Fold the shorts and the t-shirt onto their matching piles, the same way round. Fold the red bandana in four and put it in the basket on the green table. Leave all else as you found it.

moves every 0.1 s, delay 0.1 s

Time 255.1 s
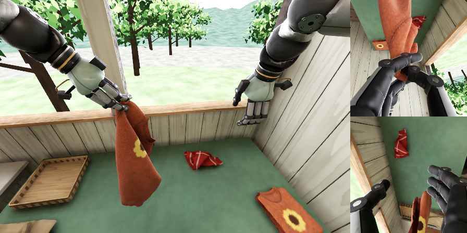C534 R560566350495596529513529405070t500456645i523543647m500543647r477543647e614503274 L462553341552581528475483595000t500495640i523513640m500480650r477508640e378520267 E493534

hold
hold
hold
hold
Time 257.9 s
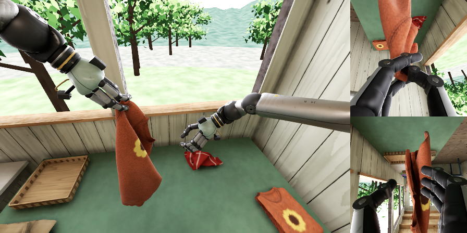C534 R512608356420559491513504401044t500469645i523530646m500531646r477530646e618546301 L462553341552581528475483595000t500495640i523513640m500480650r477508640e378520267 E493534

R474511501497499515500
R476510500497499513500
R480507499497499511500
R485504499498499508500
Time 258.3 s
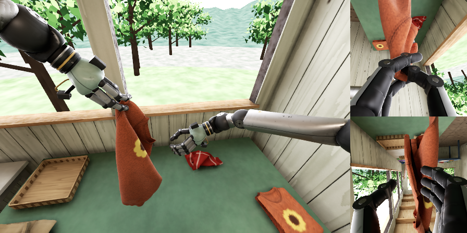C534 R500613357410540486515501401044t500469645i523530646m500531646r477530646e614558306 L462553341552581528475483595000t500495640i523513640m500480650r477508640e378520266 E493534

R491503499499500506500
R495500499
hold
hold
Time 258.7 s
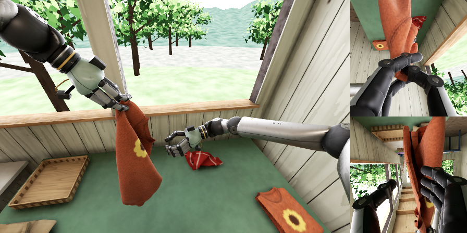C534 R495615357406532485516500401044t500469645i523530646m500531646r477530646e611564307 L462553341552581528475483595000t500495640i523513640m500480650r477508640e378520266 E493534

hold
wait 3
R498500498t500501500i500499500r500499500
R495501497t500504500i500496500m500496500r500496500
R492503496t500505500r500495500
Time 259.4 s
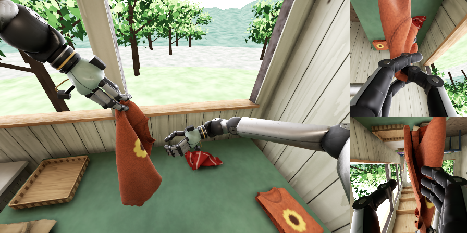C534 R494615357406532485516500401044t500469645i523530646m500531646r477530646e611564307 L462553341552581528475483595000t500495640i523513640m500480650r477508640e378520266 E493534

R490503496i500495500
R488504496t500502500i500499500m500500501r500499500
R487504496t500507499i500497500m500497500r500497500
R487504496t500501500i500499500m500498500r500499500
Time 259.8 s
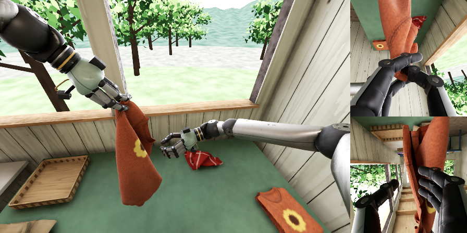C534 R490617356406532485516500401037t500473645i523526646m500528646r477526646e609565309 L462553341552581528475483595000t500495640i523513640m500480650r477508640e378520266 E493534

R487504495t500504499i500498500r500498500
R487504495t500498500i500500501m500499500r500500501
R487504496
R487504497
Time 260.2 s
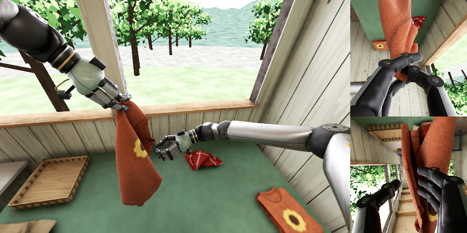C534 R484619355406532485516500401032t500475644i523525647m500525646r477525647e606567311 L462553341552581528475483595000t500495640i523513640m500480650r477508640e378520266 E493534

R487504496
R487504496i500500499r500500499
R486504496
R487504497
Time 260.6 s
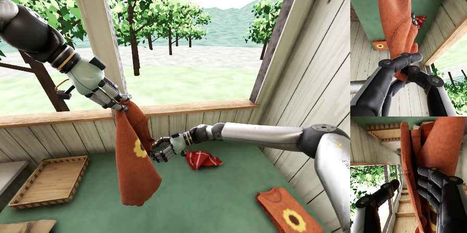C534 R478622354406532485516500401034t500474644i523525647m500525646r477525647e602569313 L462553341552581528475483595000t500495640i523513640m500480650r477508640e378520266 E493534

R487504496e488502506
R488503496
R491502497500500500500
R493501498
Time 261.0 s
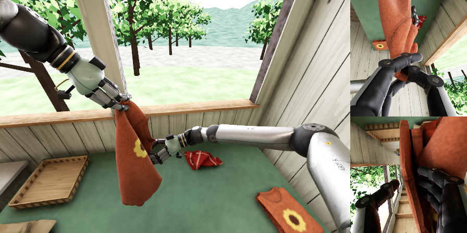C534 R472623353406532485516500401034t500474644i523525646m500525646r477525646e598570315 L462553341552581528475483595000t500495640i523513640m500480650r477508640e378520266 E493534

R496501498
hold
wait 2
R500499499
Rt500500501i500499500m500499500r500499500
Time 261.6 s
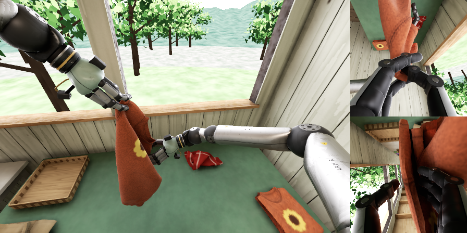C534 R471624353406532485516500401034t500474644i523525646m500525646r477525646e596571316 L462553341552581528475483595000t500495640i523513640m500480650r477508640e378520266 E493534

Rt500504500i500496500m500496500r500496500
R499500498
Rt500505500i500496500m500496500r500496500
R499499499t500504500i500496500m500496500r500496500
R499499499t500504500i500496500m500496500r500496500
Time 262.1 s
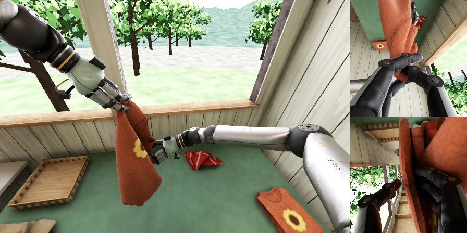C534 R470624352406532485516500401027t500477645i523522646m500522646r477521646e596571316 L462553341552581528475483595000t500495640i523513640m500480650r477508640e378520266 E493534

R499500498t500504500i500496500m500496500r500496500
Rt500504500i500496500m500496500r500496500
Rt500504500i500496500m500496500r500496500
Rt500504500i500496500m500496500r500496500
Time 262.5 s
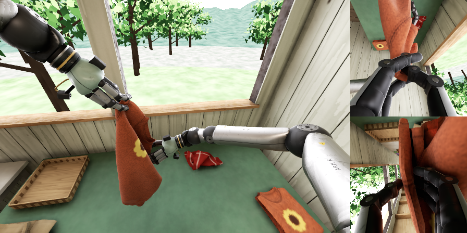C534 R470624352406532485516500401017t500482645i523517646m500517646r477516646e595571316 L462553341552581528475483595000t500495640i523513640m500480650r477508640e378520266 E493534

Rt500504500i500496500m500496500r500496500
Rt500504500i500496500m500496500r500496500
Rt500504500i500496500m500496500r500496500
Rt500504500i500496500m500496500r500496500
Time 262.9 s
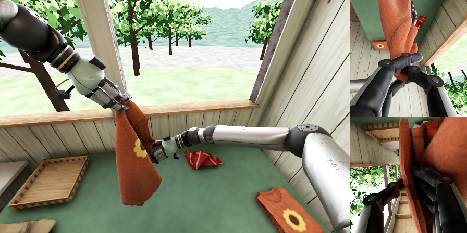C534 R470624352406532485516500401009t500486645i523512646m500512646r477512646e595571316 L462553341552581528475483595000t500495640i523513640m500480650r477508640e378520266 E493534

Rt500504500i500496500m500496500r500496500
Rt500504500i500496500m500496500r500496500
Rt500504500i500496500m500495500r500496500
Rt500504500i500496500m500495500r500495500
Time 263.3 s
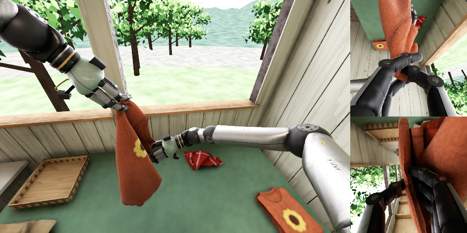C534 R470624352406532485516500401001t500490645i523508646m500509647r477508646e595571316 L462553341552581528475483595000t500495640i523513640m500480650r477508640e378520266 E493534

Rt500505500i500496500m500494500r500495500
Rt500506499i500495500m500493499r500495500
Rt500502499i500495500m500497499r500495500
Rt500507497i500498499m500493497r500498499
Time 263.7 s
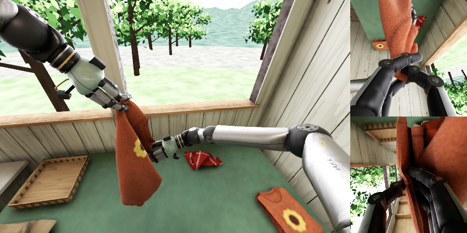C534 R470624352406532485516500401000t500490646i523503647m500508649r477503647e595571316 L462553341552581528475483595000t500495640i523513640m500480650r477508640e378520266 E493534

Rt500518491i500493496m500487494r500493496
Rt500527484i500489493m500482491r500488493
Rt500529482i500488494m500479490r500488493
Ri500492496
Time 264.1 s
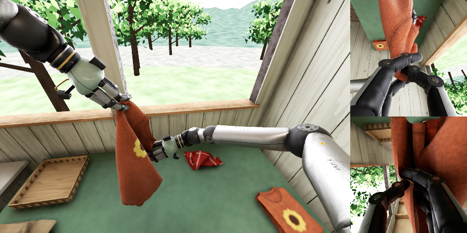C534 R470624352406532485516500401000t500493645i523497643m500510649r477498644e595571316 L462553341552581528475483595000t500495640i523513640m500480650r477508640e378520266 E493534

Rr500494497
Rt500523485i500499500
hold
hold
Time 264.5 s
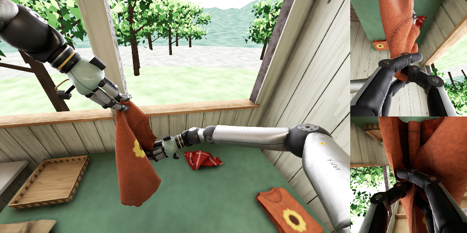C534 R470624352406532485516500401000t500498643i523490640m500513649r477492641e595571316 L462553341552581528475483595000t500495640i523513640m500480650r477508640e378520266 E493534

R501499499
hold
hold
R501500499
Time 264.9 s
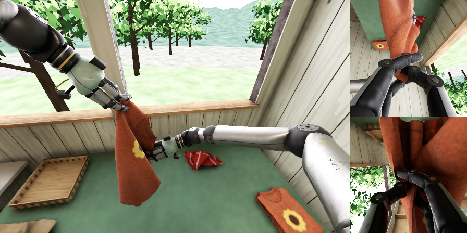C534 R470624352406532485516500401000t500499643i523490640m500513649r477492641e596571316 L462553341552581528475483595000t500495640i523513640m500480650r477508640e378520266 E493534

hold
hold
R504498499500500499500
R508497499500500497500
R514495500501500496500
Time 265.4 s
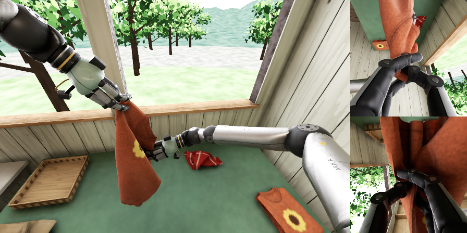C534 R470624352407532485516500401000t500499643i523490640m500513649r477492641e596571316 L462553341552581528475483595000t500495640i523513640m500480650r477508640e378520266 E493534

R518494501501500495500 L501500498
R521492501501500494500
R522491501501499493500 L500500499
R524490501501499492500t500521486 L500501499500499500500
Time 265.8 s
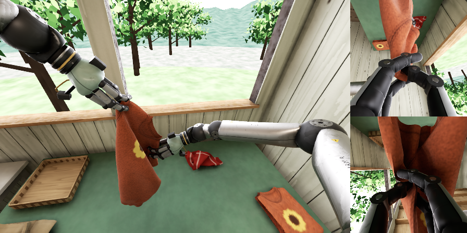C534 R476623353409538485516500401000t500499643i523490640m500513650r477492641e600565314 L462553341552581528475483595000t500495640i523513640m500480650r477508640e378521266 E493534

R523490500501500492500 L500501499
R522490500501500492500 L500501498
R522489500501499492500e506477496
R521487501502499492500 L500501499500500501500
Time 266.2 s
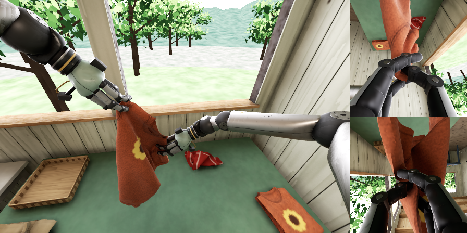C534 R486619354414548486516500401000t500500642i523490640m500513650r477491641e605557312 L462554341552581529474483595000t500495640i523513640m500480650r477508640e378521266 E493534

R520487500502500492500 L500501499
R520488499501500492500 L500501499
R520487500501500492500 L500501499
R519485500502500492500 L500501499
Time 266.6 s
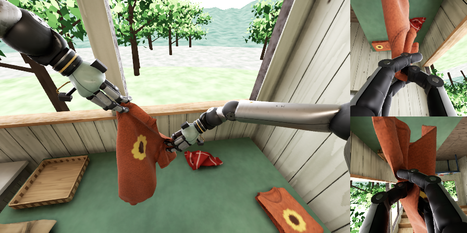C534 R496614355420558487516500401000t500500642i523490640m500514650r477490641e608548309 L461555341551581529475482595000t500495640i523513640m500480650r477508640e378521267 E493534

R518485499502501492500 L500501498
R518484499503502491500 L499502498
R518483499503502491500m500473488 L499502499
R518482499503501492500 L500502499
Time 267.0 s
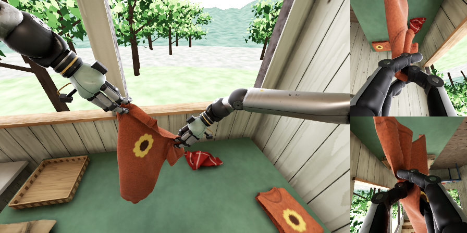C534 R504608355427568490515501401000t500500642i523490640m500514650r477490641e611540305 L461556342551581529475482595000t500495640i523513640m500480650r477508640e378522267 E493534

R518481499503501492500 L500502499
R517481498502501491500 L499502499
R516480498502502491500e496477493 L499502499
R515480498503502492500 L499502499
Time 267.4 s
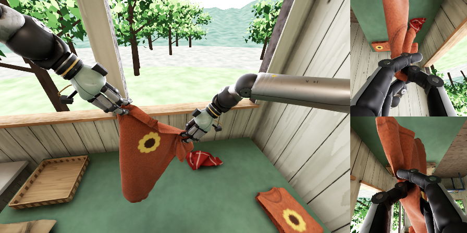C534 R513599355437578495512504401000t500501642i523490640m500514650r477490641e612532301 L461557342551581529475482595000t500495640i523513640m500480650r477508640e377522267 E493534

R514479498503501492500 L499502498
R513479498503501491500 L499502498
R512479498503502491500 L499502499
R511479497503502492500 L499502499
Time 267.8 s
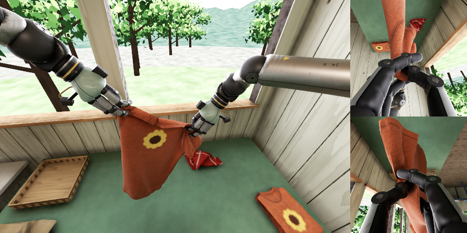C534 R519592355446584500511506401000t500501642i523490640m500514650r477490641e611523297 L461558342551581529475482595000t500495640i523513640m500480650r477508640e377523267 E493534

R510479496503501492500 L499502499
R510478496503501492500 L499502499
R510477496503501492500 L499503499
R509477496504501493500 L499503499
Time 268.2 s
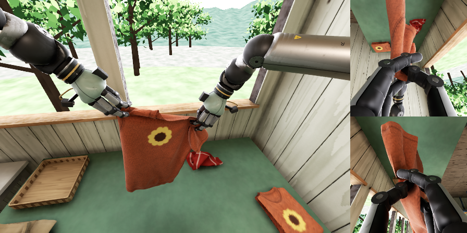C534 R524582354458590505509510401000t500501642i523490640m500514650r477490641e609515294 L460560342551581529475482595000t500495640i523513640m500480650r477508640e376524267 E493534

R508477495504501493500e489479491 L499502500
R508476495503502492500 L499502500
R507475495503502492500 L498502499
R506478495503501493500 L498503499m500530488
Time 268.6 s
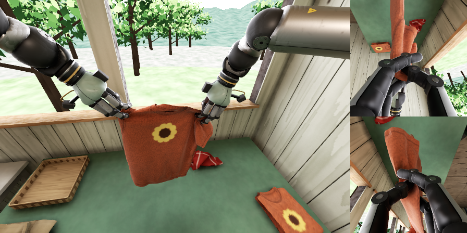C534 R528572353468594511508514401000t500501642i523490640m500514650r477491641e605507289 L460561343551581529475483595000t500495640i523513640m500480650r477508640e376525267 E493534

R505480495503501494500 L499502499
R504486496502501496500 L499501499
R503490497502500497500 L500500499
R502494498 L500500499
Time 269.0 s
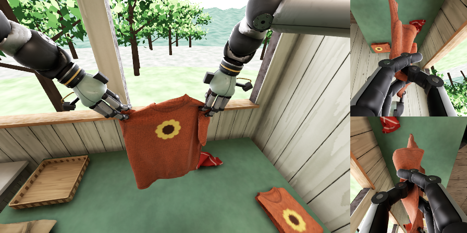C534 R530565351476596515508517402000t500501642i523490640m500514650r477491641e602501286 L459563343551581529475483595000t500494640i523513640m500480651r477508640e376525267 E493534

hold
hold
Lr500501500
hold
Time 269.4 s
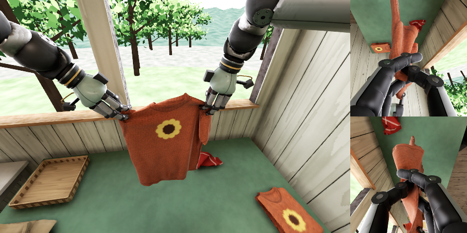C534 R531563351478596516509518402000t500501642i523490640m500514650r477492641e601500285 L459563343551581529474483595000t500494640i523513640m500480651r477508640e376525267 E493534

hold
hold
hold
hold
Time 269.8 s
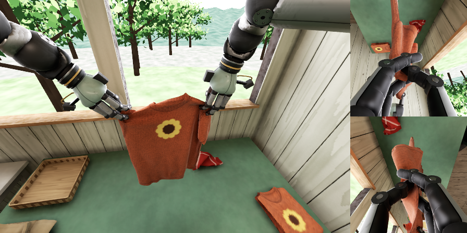C534 R531563351478596516509518402000t500501642i523490640m500514650r477492641e601500285 L459563343551581529474483595000t500494640i523513640m500480651r477509641e376525267 E493534

hold
Lr500501499
hold
hold
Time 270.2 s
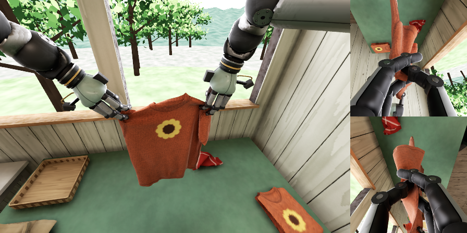C534 R531563351478596516509518402000t500501642i523490640m500514650r477492641e601500285 L459563343551581529474483595000t500494640i523513640m500480651r477509641e376525267 E493534

hold
hold
hold
hold
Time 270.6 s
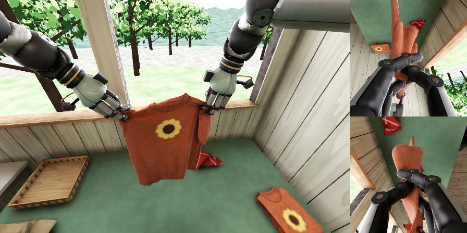C534 R531563351478596516509518402000t500501642i523490640m500514650r477492641e601500285 L459563343551581529474482595000t500494640i523513640m500480651r477509640e376525267 E493534

hold
hold
hold
hold
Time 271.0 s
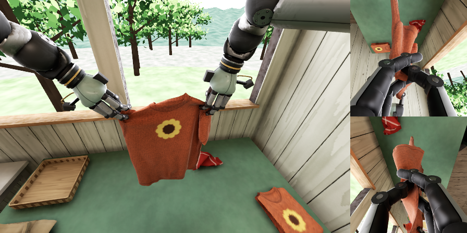C534 R531563351478596516509518402000t500501642i523490640m500514650r477492641e601500285 L459563343551581529474482595000t500494640i523513640m500480651r477509640e376525267 E493534

hold
hold
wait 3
R497500502 L497500502
R493501507501500500500 L493501506501501501500
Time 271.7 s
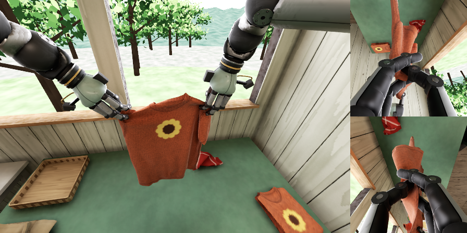C534 R531563351478596516509518402000t500501642i523490640m500514650r477492641e601500285 L459563343551581529474483595000t500494640i523513640m500480651r477509640e376525267 E493534

R489503512502500500500 L489503511502502502500
R486504515503500500500 L485504515502502502500
R483506518503500501500 L483506517502502502500
R482507519503500501500 L482507519503502502500
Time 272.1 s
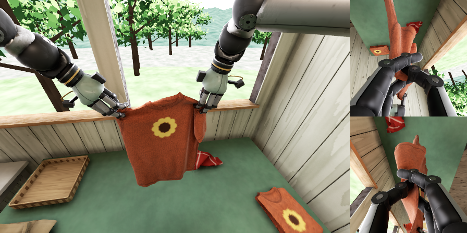C534 R526565356478596518509521403000t500501642i523490640m500514650r477492641e596500289 L455564348550581529477480595000t500494640i523513640m500480651r477509640e376526268 E493534

R482507520503500500500 L482507519503502503500
R482508520504500500500e479502513 L483507519503502503500e505498505
R483509520504500501500e480503512 L484508519504502503500
R484509519504499501500e482505513 L484508519504502502500
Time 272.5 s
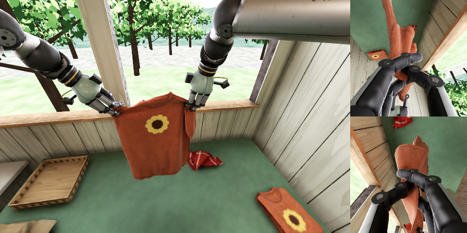C534 R517569366478595523509525404000t500501642i523490640m500514650r477492641e589501294 L446569358548582531481475595000t500494640i523513640m500480651r477509640e378526270 E493534

R484509520504499501500 L485509519503502502500
R485510520504500501500 L485510519503502503500
R486511520504500500500 L486510520503502503500
R486511520504500500500 L487510520503502503500
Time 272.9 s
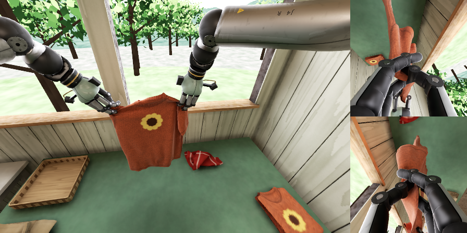C534 R510573375477594527510530405000t500501642i523490640m500514650r477492641e581503300 L439573367546582533486470594000t500494640i523513640m500480651r477509640e379527273 E493534

R487511520503500501500 L487510519503501503500
R487511520504499501500 L487511519503501503500
R488511520504499501500 L488511519504501502500
R489512520504500501500 L489512519504500502500
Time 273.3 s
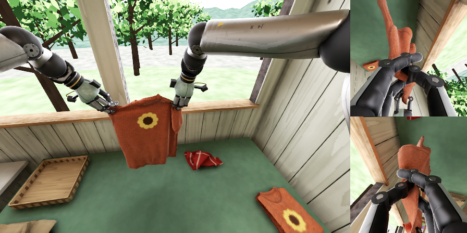C535 R503579385476592531511534407000t500501641i523490640m500514650r477492641e574507305 L433578377544582535489466593000t500494640i523513640m500480651r477509640e382528277 E493534

R489513520504501500500 L488513519503499502500
R489514519504500500500 L489513519504499501500
R489515519504500501500 L489514518504499501500
R490516520504500501500 L489515519503499502500
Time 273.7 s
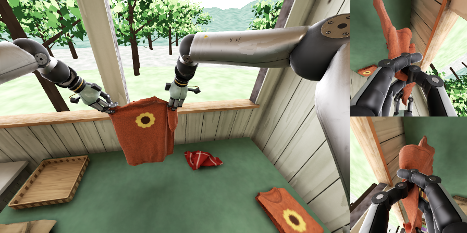C535 R498585394476591535511538408000t500501641i523490640m500514650r477492641e567512309 L427585386542581540489461591000t500494640i523513640m500480651r477509640e385531281 E493534

R491516520504500501500 L490516519503500502500
R491517520504500501500 L492516519504500502500
R492517520504500501500 L492517519504499502500
R492517519504500501500 L491517519503499501500
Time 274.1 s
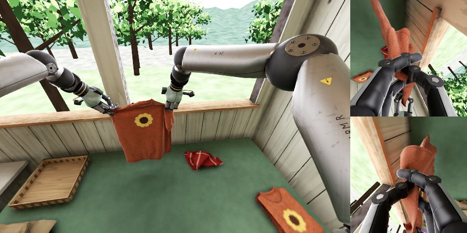C535 R493593403475589539510543410000t500502641i523490640m500514650r477492641e560518313 L423592395540581544490457590000t500494640i523513640m500480651r477509640e388534285 E493534

R493515516504500501500 L493515516503499501500
R495513513503501500500 L495512513503499501500
R497509509503500500500 L497509508502500501500
R499506505 L498505504502500501500
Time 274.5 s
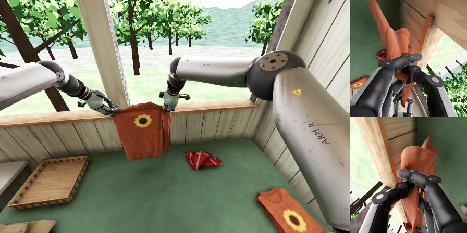C535 R490599410475587543510546412000t500502641i523490640m500514650r477492641e554525316 L419599402539579547490453588000t500494640i523513640m500480651r477509640e391539289 E493534

R502502502 L500502501
hold
hold
hold
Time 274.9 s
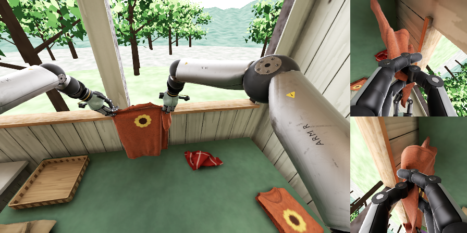C535 R489601412475586544510547413000t500502641i523490640m500514650r477492641e553527317 L419601403539579548490452587000t500494640i523513640m500480651r477509640e392540290 E493534

hold
hold
hold
hold
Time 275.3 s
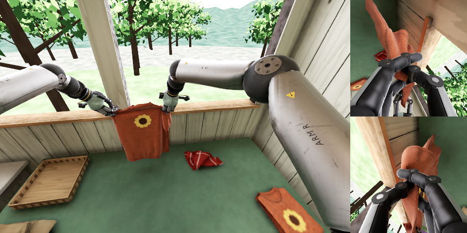C535 R489601412475586544510548413000t500502641i523490640m500514650r477492641e553527317 L419601403538579548490452587000t500494640i523513640m500480651r477509640e392540290 E493534

hold
hold
R502502496 L502502496
R502507494 L502507494
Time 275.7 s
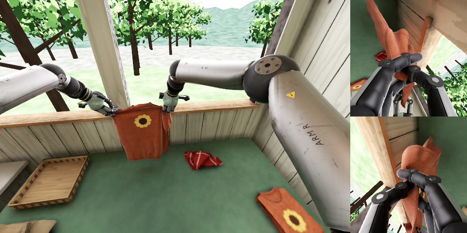C535 R489601412475586544510548413000t500502641i523490640m500514650r477492641e553527317 L419601403538579548490452587000t500494640i523513640m500480651r477509640e392540290 E493534

R503512492 L502512492
R504515491 L502515490
R504518489500501501500 L503518488
R504520487 L503519487
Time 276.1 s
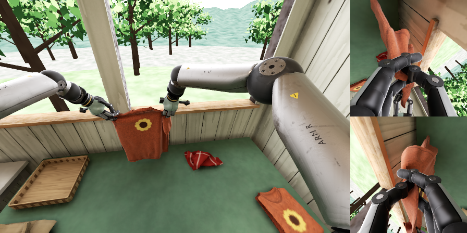C535 R490607409475586544510548413000t500502641i523490640m500514650r477492641e556528318 L419607400538579548490452587000t500494640i523513640m500480651r477509640e389542288 E493534

R504521486 L504520486
R504520486 L503520486e493507495
R504518486501500500500 L503519486
R504518485 L503518485500500501500
